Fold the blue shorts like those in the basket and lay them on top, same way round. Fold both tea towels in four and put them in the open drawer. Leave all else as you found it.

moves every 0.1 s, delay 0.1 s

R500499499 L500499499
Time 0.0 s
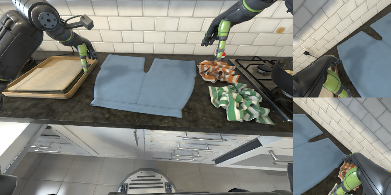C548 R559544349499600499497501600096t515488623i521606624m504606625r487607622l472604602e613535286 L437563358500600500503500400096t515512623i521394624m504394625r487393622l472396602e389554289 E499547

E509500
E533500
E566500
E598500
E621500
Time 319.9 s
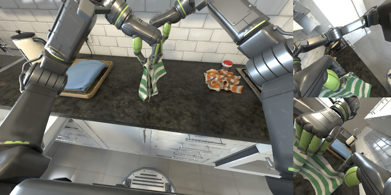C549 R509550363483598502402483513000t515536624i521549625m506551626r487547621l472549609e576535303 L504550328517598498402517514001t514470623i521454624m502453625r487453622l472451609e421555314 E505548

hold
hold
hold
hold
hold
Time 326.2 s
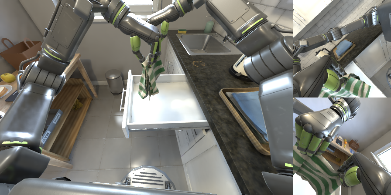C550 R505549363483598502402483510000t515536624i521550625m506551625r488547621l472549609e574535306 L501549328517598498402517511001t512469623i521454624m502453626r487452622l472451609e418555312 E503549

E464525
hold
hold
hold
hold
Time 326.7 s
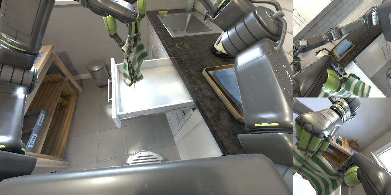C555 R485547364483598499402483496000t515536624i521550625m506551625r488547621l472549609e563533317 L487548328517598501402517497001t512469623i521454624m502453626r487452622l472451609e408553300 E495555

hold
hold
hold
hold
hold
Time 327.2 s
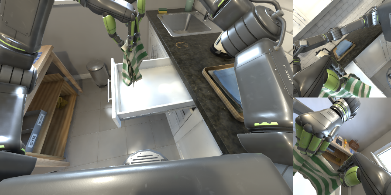C556 R485547364483598499402482496000t515536624i521550625m506551625r488547621l472549609e563533317 L487548328517598501402517496001t512469623i521454624m502453626r487452622l472451609e407553300 E495555

hold
hold
hold
hold
B501501501
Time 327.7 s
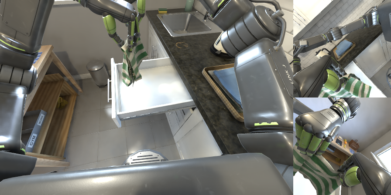C556 R485547364483598499402483496000t515536624i521550625m506551625r488547621l472549609e563533317 L487548328517598501402517496001t512469623i521454624m502453626r487452622l472451609e407553300 E495555

B509505506
B519510513
B526514517
B524513516
B513507509
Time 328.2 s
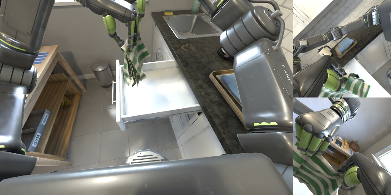C555 R485547364482598499402482496000t515536624i521549625m506551625r488547621l472549609e563533316 L487548329517599501402517496001t512469623i521454624m502453626r487452622l472451609e408553300 E495555

hold
hold
hold
hold
hold
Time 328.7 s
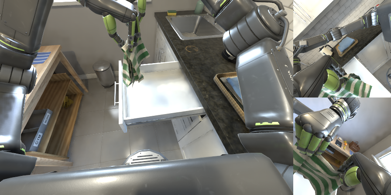C555 R486546364482598500402482496000t515536624i521550625m506551625r488547621l472549609e563533318 L487547328517599501402517497001t512469623i521454624m502453626r487452622l472451609e406553302 E495555

hold
hold
hold
hold
hold
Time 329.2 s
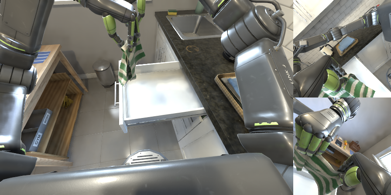C556 R485547364483598499402483496000t515536624i521550625m506551625r488547621l472549609e563533317 L487548328517598501402517497001t512469623i521454624m502453626r487452622l472451609e408553300 E495555

hold
hold
R500500499
hold
hold
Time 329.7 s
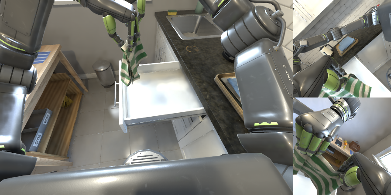C556 R485547364483598499402483496000t515536624i521550625m506551625r488547621l472549609e563533317 L487548328517598500402517496001t512469623i521454624m502453626r487452622l472451609e408553300 E495555

hold
hold
hold
hold
hold
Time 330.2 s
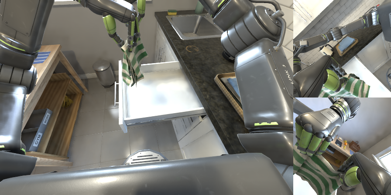C556 R485547364483598499402482496000t515536624i521550625m506551625r488547621l472549609e563533317 L487548328517598501402517496001t512469623i521454624m502453626r487452622l472451609e407553300 E495555

hold
hold
hold
hold
hold
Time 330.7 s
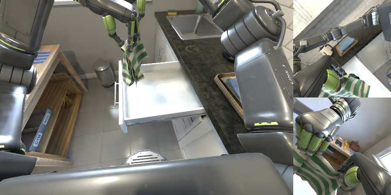C556 R485547364483598499402483496000t515536624i521550625m506551625r488547621l472549609e563533317 L487548328517598501402517496001t512469623i521454624m502453626r487452622l472451609e407553300 E495555

hold
hold
hold
hold
hold
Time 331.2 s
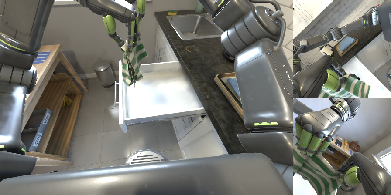C556 R485547364483598499402483496000t515536624i521550625m506551625r488547621l472549609e563533317 L487548328517598501402517496001t512469623i521454624m502453626r487452622l472451609e407553300 E495555

hold
hold
hold
hold
hold
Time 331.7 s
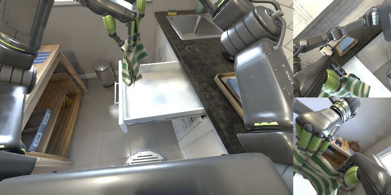C556 R485547364483598499402483496000t515536624i521550625m506551625r488547621l472549609e563533317 L487548328517598501402517496001t512469623i521454624m502453626r487452622l472451609e407553300 E495555

hold
hold
hold
hold
hold
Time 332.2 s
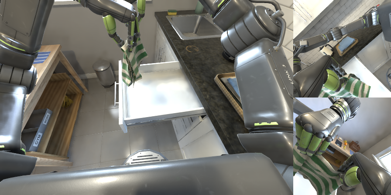C556 R485547364483598499402483496000t515536624i521550625m506551625r488547621l472549609e563533317 L487548328517598501402517496001t512469623i521454624m502453626r487452622l472451609e407553300 E495555

hold
hold
hold
hold
hold
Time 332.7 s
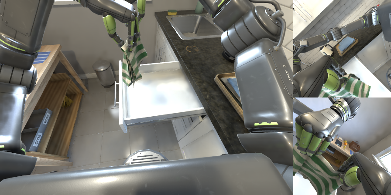C556 R485547364483598499402483496000t515536624i521550625m506551625r488547621l472549609e563533317 L487548328517598501402517496001t512469623i521454624m502453626r487452622l472451609e407553300 E495555

hold
hold
R501507498500499502500 L502507499500499501500
R501515498500499503500 L503515498500499503500
R502518498500499503500 L504518498500499503500
